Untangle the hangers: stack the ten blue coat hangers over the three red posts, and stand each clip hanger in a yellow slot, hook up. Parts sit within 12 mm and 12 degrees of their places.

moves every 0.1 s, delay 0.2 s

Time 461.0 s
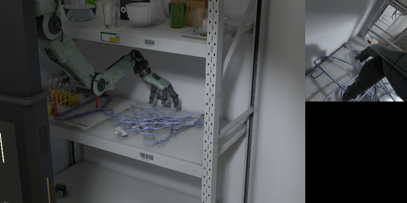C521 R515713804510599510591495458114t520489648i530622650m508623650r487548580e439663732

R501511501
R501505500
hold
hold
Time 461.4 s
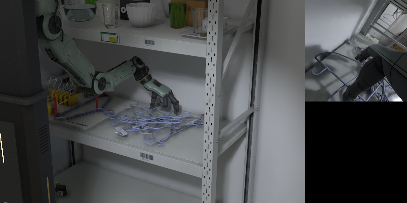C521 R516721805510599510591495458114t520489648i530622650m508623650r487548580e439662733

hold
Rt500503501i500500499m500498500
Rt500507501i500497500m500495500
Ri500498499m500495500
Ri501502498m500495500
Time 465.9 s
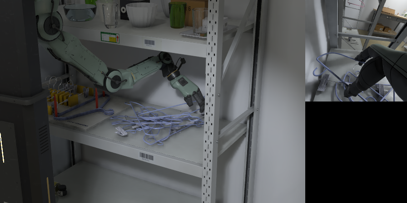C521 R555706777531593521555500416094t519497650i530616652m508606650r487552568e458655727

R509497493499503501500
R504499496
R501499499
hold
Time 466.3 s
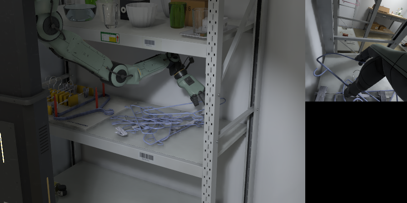C521 R561704773531593518549501413094t520498650i530616652m508606650r487552568e462651727

hold
R495499503500499500500
R488498507499498501500
R475495514498497501500
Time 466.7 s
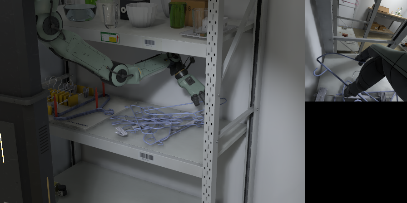C521 R560704773531593518549501413094t520498650i530616652m508606650r487552568e462652727

R463492520498495502500
R454492524498494502500
R452491526498494502500
R452491526497493503500
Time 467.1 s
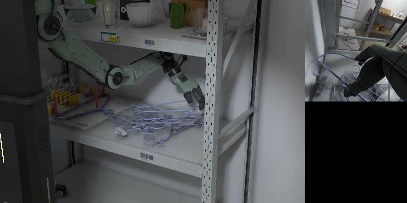C521 R547701780528594518555500416094t520498650i530616652m508606650r487552568e453657729

R454492526497493503500
R453492526498493503500
R451492527498492502500
R452492526499491502500
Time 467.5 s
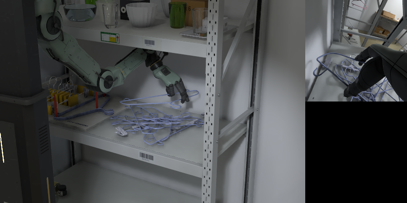C521 R526698792523596517563498422094t520498650i530616652m508606650r487552568e443660732

R454492526500490501500
R453493526500490501500
R452493527500490501500
R451492528500489501500
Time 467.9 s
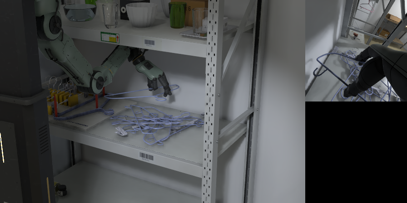C521 R505694804520596519574498432094t520498650i530616652m508606650r487552568e432663735

R451492528500489501500
R453493526500490501500
R454494525501490501500
R453496524501491501500
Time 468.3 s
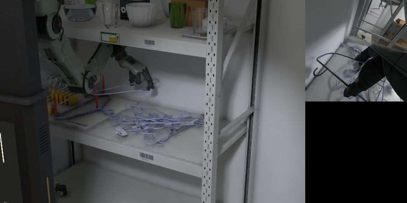C521 R483691816516596522583499445094t520498650i530616652m508606650r487552568e422663738

R450498523501492501500
R450500522502493501500
R452502521502494501500
R451502521502494501500
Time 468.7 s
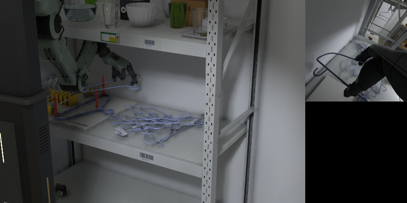C521 R461689827512596525590500456094t520498650i530616652m508606650r487552568e413662741

R450502521502494501500
R452502520502494501500t500520502
R457502518502495501500
R470501513502497501500
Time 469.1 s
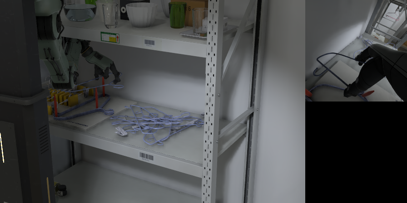C521 R439690836509595529593502465094t520498650i530616652m508606650r487552568e403659745

R484500507501498501500
R494500502
hold
hold
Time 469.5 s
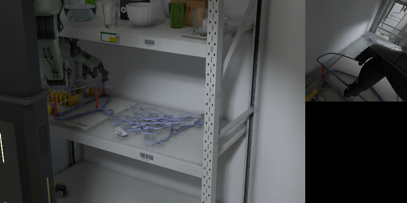C521 R427691842507595531595503469094t519498650i530616652m508606650r487552568e399657746

R501503500
R501508501
R501516501
R501522501
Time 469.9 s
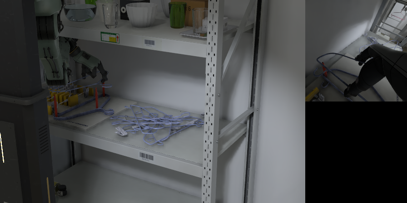C521 R427692842507595531595503469094t519498650i530616652m508606650r487552568e399657746

R501526500
R500529500
R500532500498500499500
R500533500
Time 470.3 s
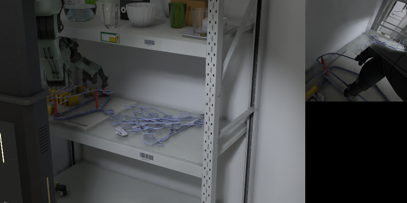C521 R427702842507595531595503469094t519498650i530616652m508606650r487552568e399659745

R499533501498500499500
R499531500498499499500
R500520500499499499500
R500510499499500500500t502520502m500496501
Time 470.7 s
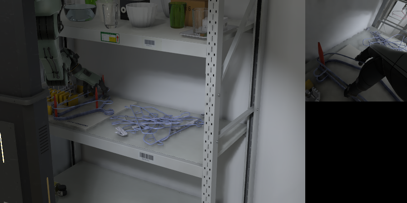C521 R427717842509596527595500469094t519498650i530616652m508606650r487552568e399656747

R501509499
hold
hold
R500501501500500500500
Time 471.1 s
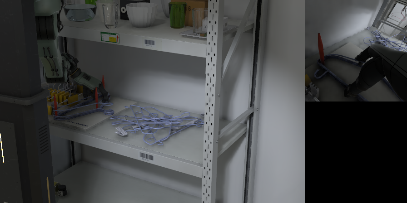C521 R427719842510596526595498469093t519498650i530615652m509603649r487552568e398655748

hold
R501502501
hold
R500500500500500500500
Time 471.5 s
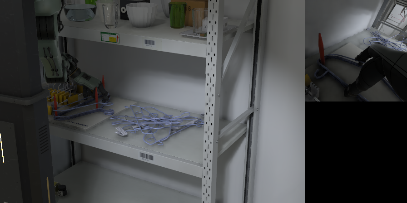C521 R427719842511596526595497469093t519498650i530615652m508604650r487552568e398655748

hold
hold
hold
hold
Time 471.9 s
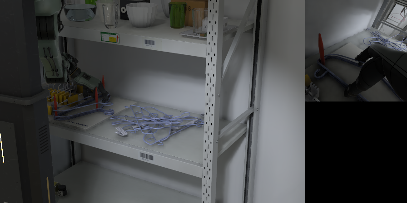C521 R427719842511596526595498469093t519498650i530615652m508605650r487552568e398655748

R500500500
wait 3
R500502500t502511502i499497501m500497500
R501507500500500501500t500502500i500499500m500499500
R501510499500500502500t500499500i500501500m500501500
Ri500501500
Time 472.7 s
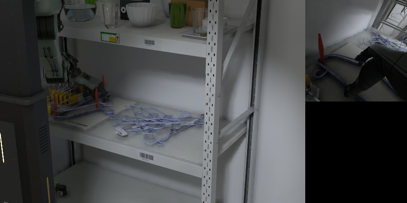C521 R427719842511596526595498469094t519497650i530616652m508604649r487552568e398655748

Ri500502499m499503501
Rt500501501m499504502
Rt500498500m499507502
Rt500494499i500504499m499515502r500498505
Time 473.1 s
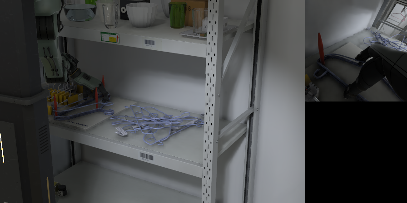C521 R427720842511596526595498469096t519495650i530617651m509604649r487552568e398655748

Rt500493498i500506499m499521501r500497508
Ri500506499m499526500r500497508
Ri500504499m499530499r500499506
Rm498532498r500500504
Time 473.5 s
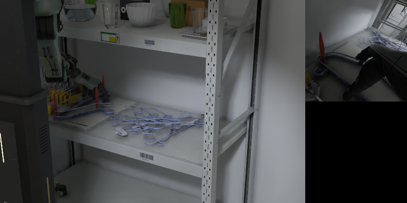C521 R426719842511596526595498469109t519488648i530624650m509609649r487549575e398655748

R506509498m498535496
Ri501500500m498538495
R508509497m498540493
Rm499541492
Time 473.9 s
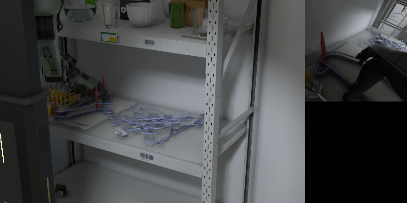C521 R425719843510596526595498469112t519487648i530626649m508612650r487549579e397654749

Rm499541491
Rm499543490
Rm499543489
Rm499544488
R510511496m499545488
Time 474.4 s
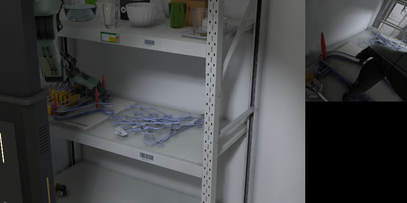C521 R425719843510596527595498469114t519487648i531627649m508615650r487549579e397654749

Ri499498501m499545487
Rm499546487
Ri499497501
R510511496i500496501m499545487
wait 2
Ri499496502
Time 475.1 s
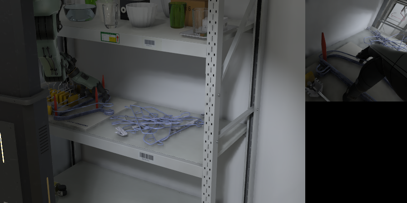C521 R425719843510596526595498469115t519487648i531627648m508617649r487549579e397654749

Ri499495502
hold
hold
hold
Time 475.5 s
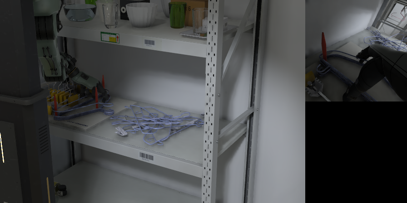C521 R425719843510596526595498469115t519487648i531627648m508617649r487549579e397654749

Ri499493502
hold
hold
Ri500493502
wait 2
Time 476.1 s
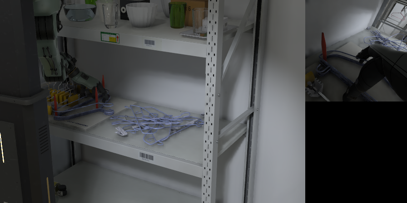C521 R425719843510596527595498469114t519487648i531625649m508617649r487549579e397654749

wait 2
Ri499493502
Ri499492502
Ri499490502
Ri499489503
Ri499489503
Ri499487503
Ri499485504
Ri498484504
hold
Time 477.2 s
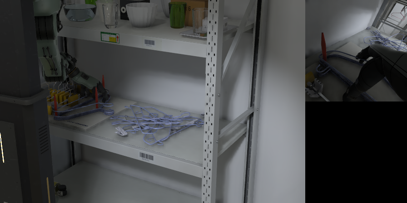C521 R425719843510596526595498469113t519487648i531623649m508616649r487549579e397654749

Ri499486503
Ri499486503
R509510496
hold
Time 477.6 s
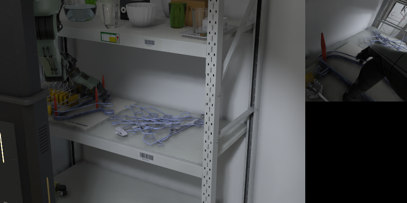C521 R425719843510596527595499468113t519487648i531623650m508615649r487549579e397654749

R509510496
R506509498i499488503m499518495
R500498501i499495501m501476509
R497495500i501511498m501471510
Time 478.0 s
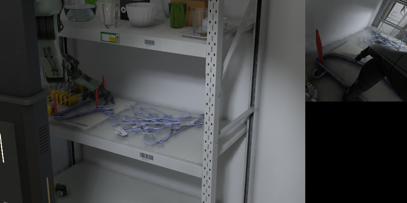C521 R428721842509596526595499468115t519487648i530610653m507658639r487549579e399655748

R498492500i501515496m501478506
R500485500i501513496
R501475500
R501471500
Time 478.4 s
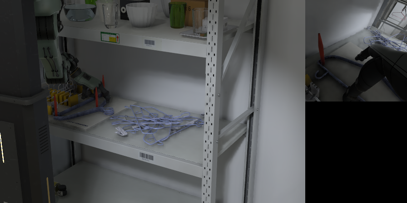C521 R427717842509596526595499469115t519487648i530620651m508627649r487549579e398656747

R502479500
R502490500
hold
R500499500
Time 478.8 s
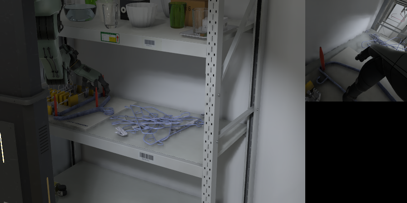C521 R427708842509596526595499469115t519487648i530620651m508626650r487549579e399656747

hold
hold
R505500497499499500500i501503499
R513498494497496500500t500504502i500501500m500497501
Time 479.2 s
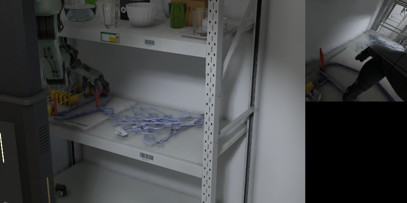C521 R427708842509596526595499469115t519487648i530620651m508626650r487549579e399656747

R528495486494492500500t500501500i500503499m500498500
R541493478490488499500t500505501i500502499m500496500
R548492474489486499500t500499500i500502500m500500499
R549492472489485499500m500501500
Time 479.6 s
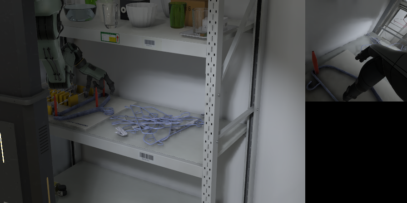C521 R439706836507598518598496481113t519490648i530622650m508623650r487549579e405662742

R545495466488485498500i500501500
R539498461488486498500
R536500457489486498500
R535501455489486498500
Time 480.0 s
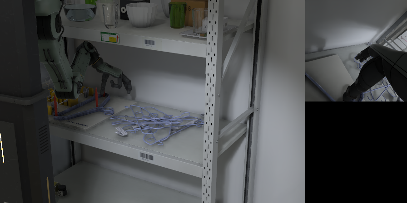C521 R459703820506600502600494505115t519489648i530623650m508624650r487549579e413670731

R536501453489486498500
R537501452488485497500
R536501453488485497500
R534501454489486498500
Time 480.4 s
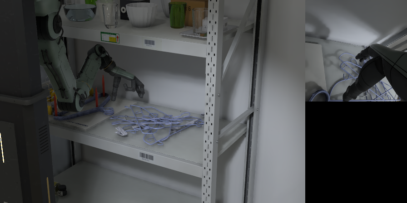C521 R475703798511599487596494529115t519489648i530624650m508624650r487549579e418679716

R533501455489488498500
R534501456490489498500
R534500456490490498500
R534500456490491497500
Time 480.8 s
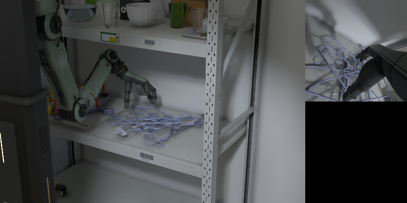C521 R491704777517595474588497548115t519489648i530624650m508624650r487549579e421683704

R532501457491492497500
R529501460492492498500
R521500472494494498500
R512499485496498498500
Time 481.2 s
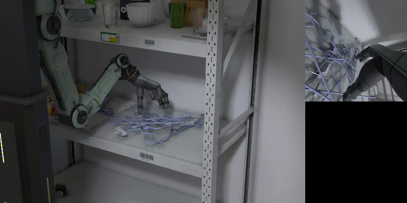C521 R505704758524590464580502560115t519489648i531624650m508624650r487549579e423686695

R504500495
R500501500499500500500
hold
R500500500
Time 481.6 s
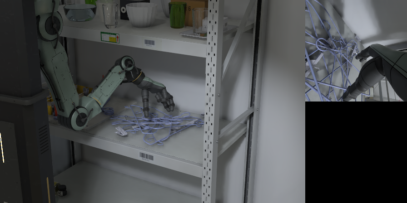C521 R508703754526589462579503561115t519489648i530624650m508624650r487549579e423686694

R501500499
R502505498
R504512496
R506518494500499500500
R507520492
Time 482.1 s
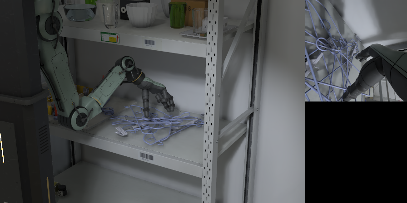C521 R509705753526589461579504561115t519489648i530624650m508624650r487549579e423686693

R505516493
R503510496
hold
R500501499
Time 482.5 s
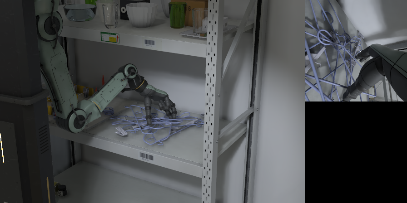C521 R512713750526589462578504562115t519489648i530624650m508624650r487549579e421687690

hold
R500500500
Rt500504501i500498500m500498500
Rt500507501i500495500m500495500
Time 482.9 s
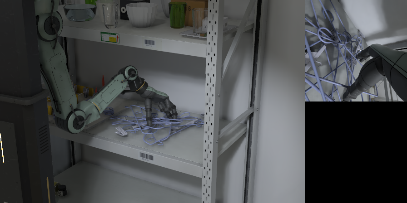C521 R512713750526589462578504562115t519489648i530624650m508624650r487549579e421687689

Ri500495500m500495500
Rt500504500i500495500m500495500
Rt500503500i500495500m500495500
Rt500498500i501500500m500495500
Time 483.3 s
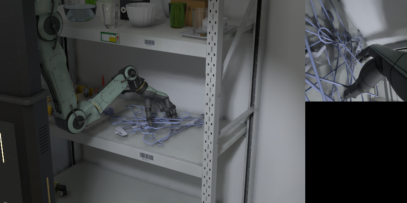C521 R512713750526589462578504562103t519495649i530617650m508619650r487549579e421687689

Ri500501500m500495500
Rm500495500
Rt500505501i500497501m500498500
Rt500515502i500492501m500495500r500500498
Rt501524502i500488501m500490499r500500496
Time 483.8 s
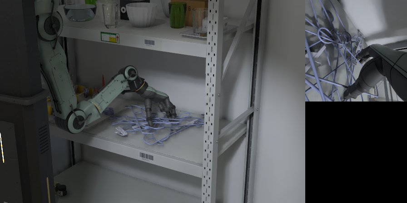C521 R512713750526589462578504562102t519493649i530617650m508613650r487549579e421687690

Rt501525502i499488501m500488500
Rt501524501i499487501m500486499r500500497
Rr500500497
Rr500500497
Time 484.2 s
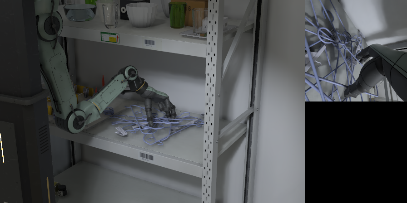C521 R512713750526589462578504562096t519498649i531614650m508613650r487549575e421687689

Rr500501497
Rr500501497
hold
Rt502524501r500501497
